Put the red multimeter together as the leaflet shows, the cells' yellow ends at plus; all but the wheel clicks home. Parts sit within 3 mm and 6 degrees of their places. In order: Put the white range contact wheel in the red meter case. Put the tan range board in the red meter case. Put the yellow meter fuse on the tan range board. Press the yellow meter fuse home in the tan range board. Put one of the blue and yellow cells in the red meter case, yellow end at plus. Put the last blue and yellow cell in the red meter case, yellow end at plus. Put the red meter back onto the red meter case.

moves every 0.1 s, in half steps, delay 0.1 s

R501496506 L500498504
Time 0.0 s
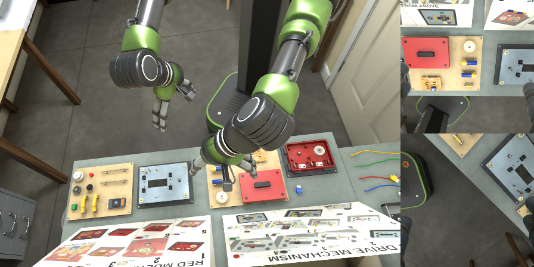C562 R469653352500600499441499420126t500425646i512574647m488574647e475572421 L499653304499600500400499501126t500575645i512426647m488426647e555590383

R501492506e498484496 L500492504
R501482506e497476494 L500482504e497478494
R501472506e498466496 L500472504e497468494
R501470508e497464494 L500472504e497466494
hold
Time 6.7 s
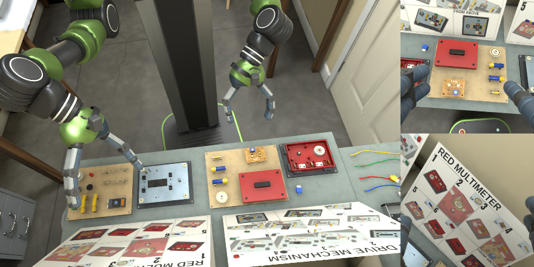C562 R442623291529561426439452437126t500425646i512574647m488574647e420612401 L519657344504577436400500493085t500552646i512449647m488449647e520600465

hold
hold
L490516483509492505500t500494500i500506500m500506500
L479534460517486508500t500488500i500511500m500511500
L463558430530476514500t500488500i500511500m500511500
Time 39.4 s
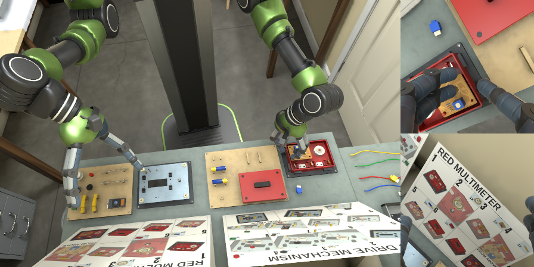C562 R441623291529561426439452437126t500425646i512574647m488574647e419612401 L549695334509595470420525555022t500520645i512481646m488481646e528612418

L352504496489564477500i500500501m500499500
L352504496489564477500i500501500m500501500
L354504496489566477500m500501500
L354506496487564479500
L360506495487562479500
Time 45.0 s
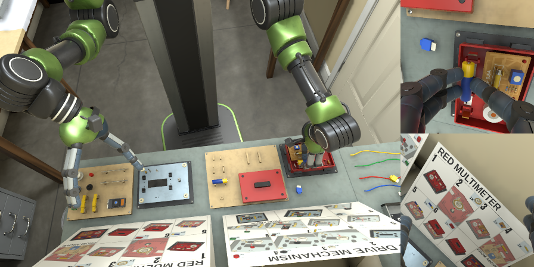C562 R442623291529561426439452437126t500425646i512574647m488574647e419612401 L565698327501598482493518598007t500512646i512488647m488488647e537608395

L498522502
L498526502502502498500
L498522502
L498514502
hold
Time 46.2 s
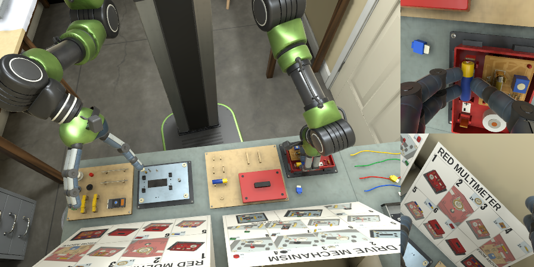C562 R442623291529561426439452437126t500425646i512574647m488574647e419612401 L565703327502599483494517598009t500512646i512486647m488487648e538607393

Lt500505500i500497500m500497500
Li500499500
Lt500505501m500498500
Lt500505501m500498500
Lt500505501
Lt500506501
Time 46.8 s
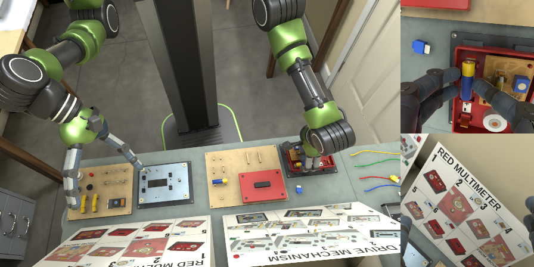C562 R442623291529561426439452437126t500425646i512574647m488574647e419612401 L565703327502599483494517598014t500515645i512484647m488483647e538607392

L498496502504500501500
L498492502508500501500t500506502
L498488502512498503500t500506502
L498486500514498502500
hold
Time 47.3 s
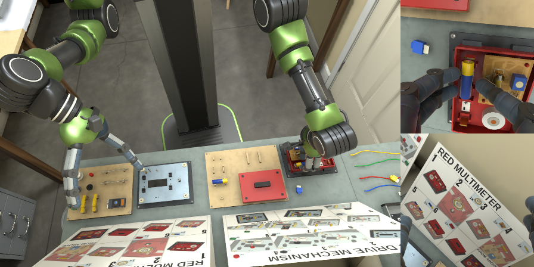C562 R442623291529561426439452437126t500425646i512574647m488574647e419612401 L565702327501599488494513599020t500520646i512484647m488482647e538607391

Lt500499500m500501500
Lt500497499
hold
hold
L502498502t500494500i500506500m500506500
hold
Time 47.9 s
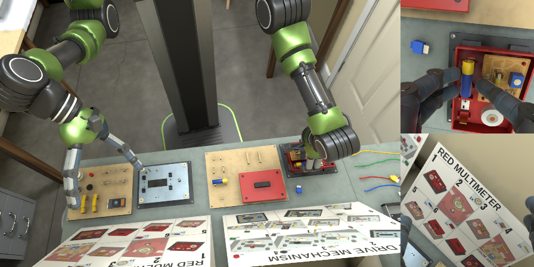C562 R442623291529561426439452437126t500425646i512574647m488574647e419612401 L565701327501600491493509599018t500518646i512484647m488483647e539606388

Lt500494500i500506500m500506500
L500500502t500494500i500506500m500507500
L500506502t500494500i500506500m500507500
L500512502t500494499i500506499m500506499
L500514502i500503499
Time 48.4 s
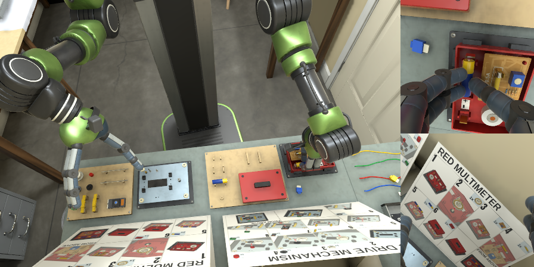C562 R442623291529561426439452437126t500425646i512574647m488574647e419612401 L565701327501600491493509599000t500509646i512492647m488492647e539606388

L499518504502500500500t500494497i500505497m500506497
L499518504i500505498
L499518504
L499514504
hold
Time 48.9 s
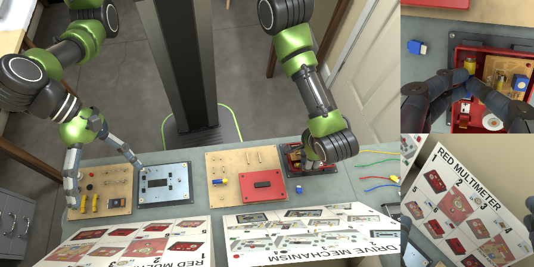C562 R441623291529561426439452437126t500425646i512574647m488574647e419612401 L565703327501600492493508599000t500507645i512493647m488494647e540604385

hold
hold
L499492504498500500500t500495498m500505498
L495472505496500500500t500499499i500501499m500501499
L476450503492500501500t500507500i500493499m500493499
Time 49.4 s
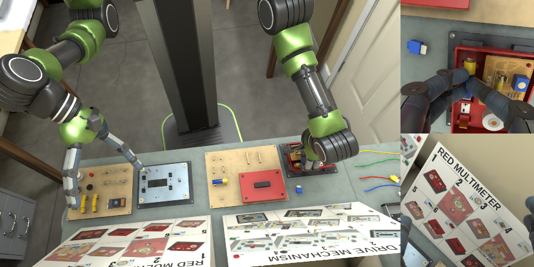C562 R441623291529561426439452437126t500425646i512574647m488574647e419612401 L565703327501600491493509599000t500508645i512493647m488494647e540605385

L452440500488500499500t500513501i500487500m500487500
L415452496482500498500t500512501i500488501m500487501
L384472494478500499500m500492501
L364488490476502499500
L358498489476500499500
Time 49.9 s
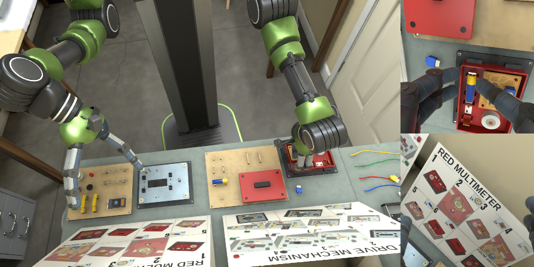C562 R442623291529561426439452437126t500425646i512574647m488574647e419612401 L554695326502598483493517598019t500519645i512483646m488482647e534609398

L355502487476500499500i500499500
L354504490476500501500
L354504490474500501500
L354506490474500501500
L356508489474500501500
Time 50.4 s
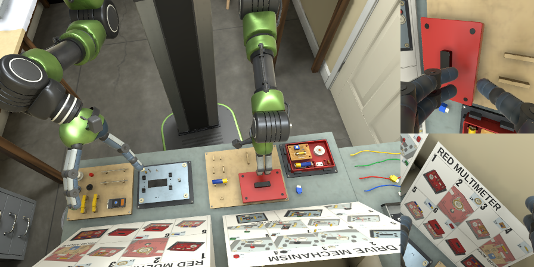C562 R442623291529561426439452437126t500425646i512574647m488574647e419612401 L526695323503594467494533594022t500520645i512481647m488481647e527611407

L362508489476500501500
L380508490480502500500
L402506492484502500500
L437504496488502501500
hold
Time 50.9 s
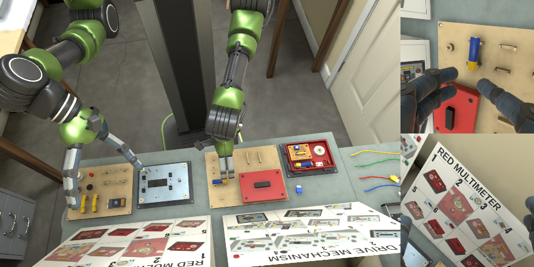C562 R441623291529561426439452437126t500425646i512574647m488574647e419612401 L500696320504588453494547588022t500520645i512481647m488481647e524611409

hold
hold
L500498502
hold
L500510496500498500500
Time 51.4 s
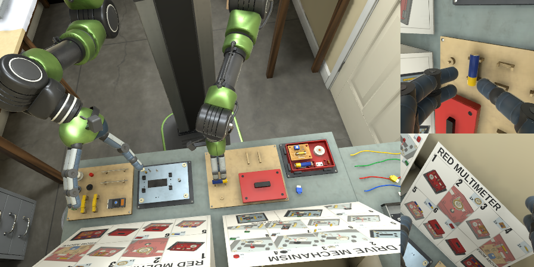C562 R441623291529561426439452437126t500425646i512574647m488574647e419612401 L496697320503587451494550587022t500520645i512481647m488481647e524611409

L501532488
L502548484
L503552488
L501540492
hold
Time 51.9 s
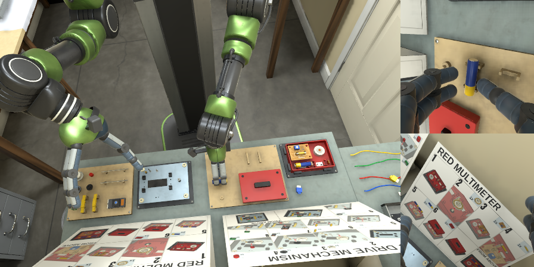C562 R441623291529561426439452437126t500425646i512574647m488574647e419612401 L496704317504587451494549587022t500520645i512481647m488481647e522611404

hold
hold
hold
hold
Lt500496500i500504500m500504500
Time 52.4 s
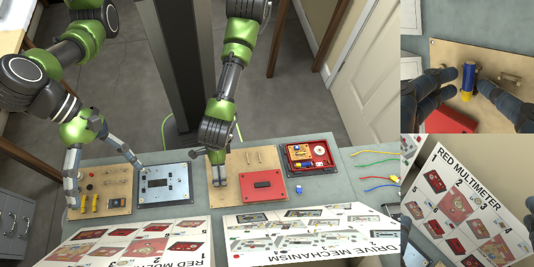C562 R441623291529561426439452437126t500425646i512574647m488574647e419612401 L496706317504587451494549587022t500520645i512481647m488481647e521610402

Li500505500m500505500
Lt500496500i500505500m500505500
Lt500496500i500505500m500505500
Lt500496500i500505500m500505500
Lt500496500i500505500m500505500
Lt500499499i500501499m500502499
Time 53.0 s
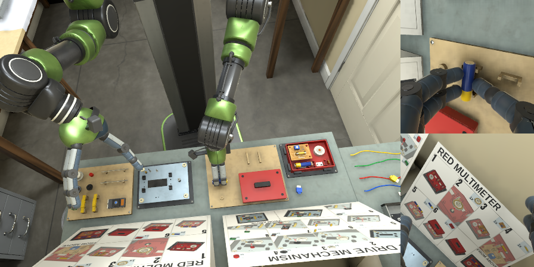C562 R441623291529561426439452437126t500425646i512574647m488574647e419612401 L496706317504587451494549587010t500514645i512487647m488487647e521610402

Lt500496498i500503498m500504498
Lt500493497i500506497m500506497
Lt500492497
Li500506498m500506498
hold
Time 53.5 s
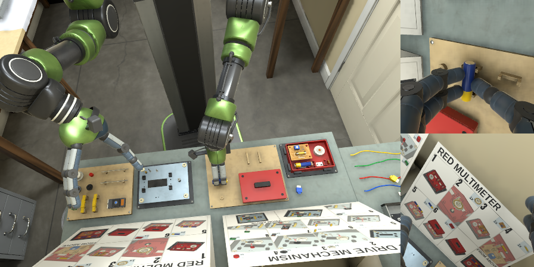C562 R441623291529561426439452437126t500425646i512574647m488574647e419612401 L496706317504587451494549587007t500513645i512489646m488489647e521610402

hold
L502476502500498502500i500506498m500507497
L506454503500494504500
L525440505499476512500
L543442509500458520500
L564458510500440530500t500495498i500504498m500504498
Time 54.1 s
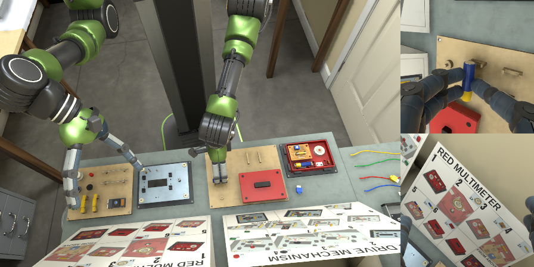C562 R441623291529561426439452437126t500425646i512574647m488574647e419612401 L497700317504587451490549587007t500513645i512489646m488489646e523611405

L576472511500428536500t500498500i500502500m500501500
L582484512501422540500t500503503i500499502m500498503
L584488512501418542500t500501503i500501502m500500502
L584490512501418542500t500499502i500502501m500502501
L584490514501418540500i500501500m500501500
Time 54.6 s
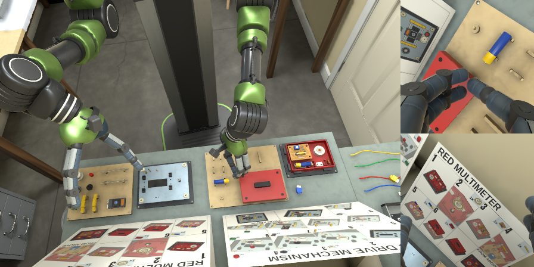C562 R442623291529561426439452437126t500425646i512574647m488574647e419612401 L511695319505589454441540570000t500509645i512493646m488493646e527612414

L570492512500432534500t500497498i500503499m500503499
L543494509500456520500t500494497i500505498m500505498
Lt500492496i500507497m500507497
Lt500495498i500505498m500505498
L500500502t500499500i500501500m500501500
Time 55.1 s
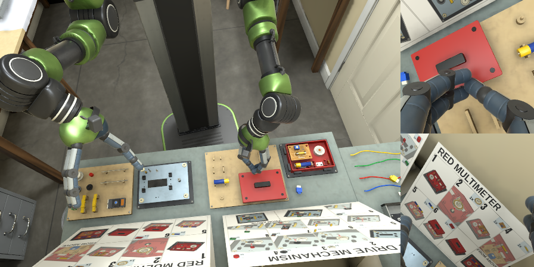C562 R442623291529561426439452437126t500425646i512574647m488574647e419612401 L523693321505590457411524539000t500505644i512496646m488496645e528612420

hold
L488500501499512494500t500502500i500498500m500498500
L472500501498528486500t500508501i500492501m500492501
L451500498499548476500t500513501i500486501m500486501
L435502498498564468500t500512501i500487501m500487501
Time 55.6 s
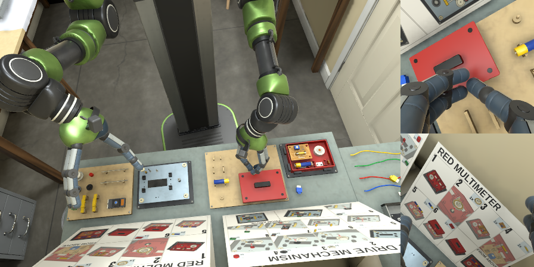C562 R442623291529561426439452437126t500425646i512574647m488574647e419612401 L521693321506590456415527546001t500510645i512492646m488492646e528612419

L425504497499574462500t500508500
L421508498499580460500i500496500
L421510496499580460500
L421512498499580460500
L429510497498570464500
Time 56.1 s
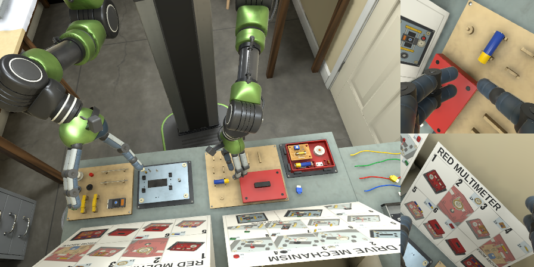C562 R441623291529561426439452437126t500425646i512574647m488574647e419612401 L507695320505588453458545579022t500520645i512481647m488481647e527612414

L441510499498558470500
L462506501500540480500
hold
hold
hold
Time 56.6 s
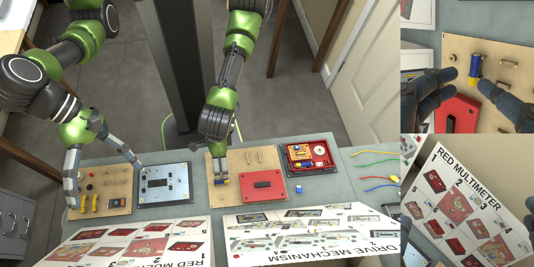C562 R441623291529561426439452437126t500425646i512574647m488574647e419612401 L497697319504587450493550586022t500520645i512481647m488481647e524611409

L500500502
hold
L500508498
L503528490
L502546486500500502500
L503554488
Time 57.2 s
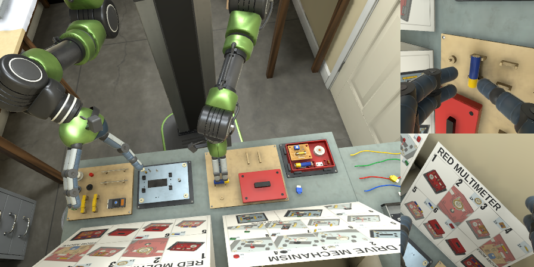C562 R441623291529561426439452437126t500425646i512574647m488574647e419612401 L497698319504587450493550586022t500520645i512481647m488481647e523611407

L501544492
L502528498
hold
hold
L500500504
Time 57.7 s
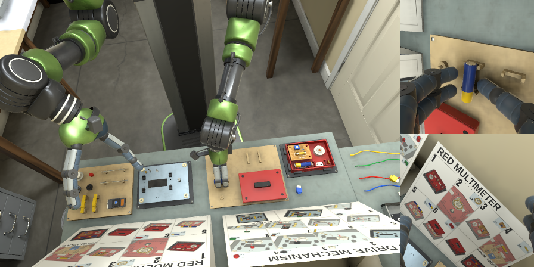C562 R441623291529561426439452437126t500425646i512574647m488574647e419612401 L497706316503587451493549587022t500520645i512481647m488481647e522610402

hold
Lt500499501i500503500m500503500
Lt500496501i500506500m500506500
hold
Lt500494500i500506500m500506500
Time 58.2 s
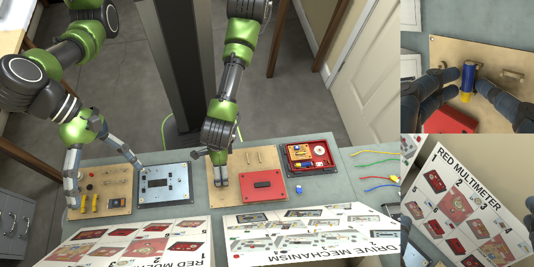C562 R441623291529561426439452437126t500425646i512574647m488574647e419612401 L497706317503587451493549587016t500517646i512484647m488484647e522610402

Lt500494500i500506500m500506500
Lt500498499i500502499m500502499
Lt500496498i500504498m500504498
Lt500493496i500506497m500506497
Lt500490496i500507497m500508497
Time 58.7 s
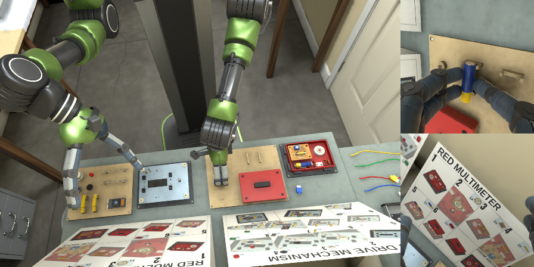C562 R441623291529561426439452437126t500425646i512574647m488574647e419612401 L497706317503587451493549587010t500514646i512487647m488487647e522610402

hold
Lt500492497i500507497
hold
hold
L502476502500498500500
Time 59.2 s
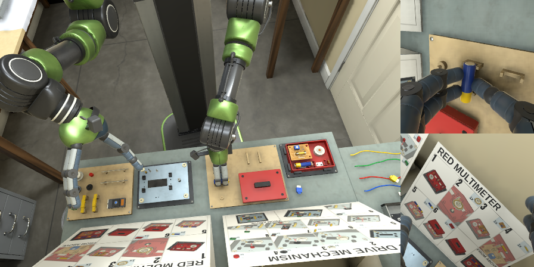C562 R441623291529561426439452437126t500425646i512574647m488574647e419612401 L497706317503587451493549587009t500513645i512488647m488488647e522610402

L508454503500492504500
L525440505499476512500
L545444509501456522500
L564460510502438532500
L576474513501428538500
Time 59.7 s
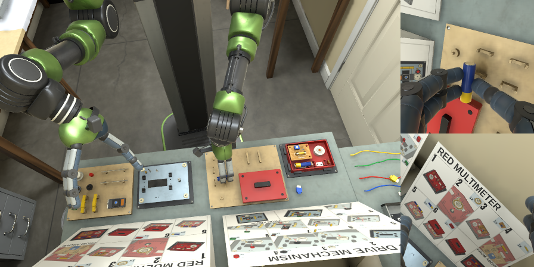C562 R441623291529561426439452437126t500425646i512574647m488574647e419612401 L502698317504587452477548585009t500513645i512488647m488488647e524611407

L580484512501422540500
L582488514501420540500
L582490512501418540500
L582490514501418540500
L582492514501418540500
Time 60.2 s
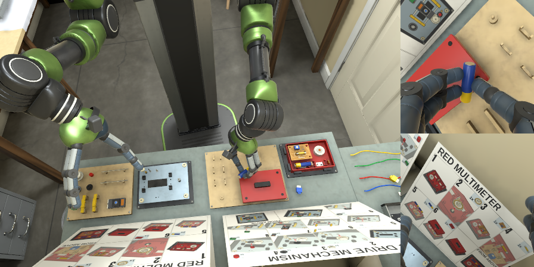C562 R442623291529561426439452437126t500425646i512574647m488574647e419612401 L518695320505589455426533558009t500513645i512488647m488488647e528612416

L582492514501418540500
L582496514501416538500
L582496514501416538500
L582498512500416536500
L582500514500416536500
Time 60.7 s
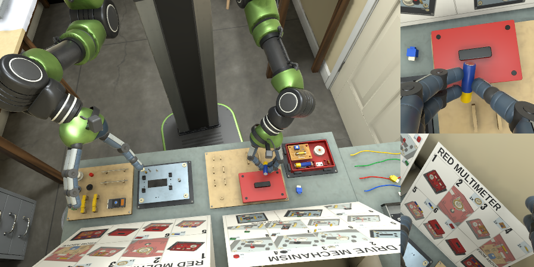C562 R442623291529561426439452437126t500425646i512574647m488574647e419612401 L534694322505591459401508507009t500513645i512488647m488488647e527612422

L582504514500416536500
L582504514500416536500
L582506514500416534500
L582508514502416534500
L582510514502414532500
